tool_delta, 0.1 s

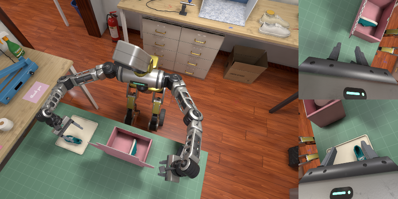R -438 970 289, 58 77 -27, -47 4 -88, 76. L 61 898 90, -50 87 8, 16 0 99, 44. Base. Camera 1917, 0 88 48, 100 0 0

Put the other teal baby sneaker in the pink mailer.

R473526489509502485500 L500500500 B500500500
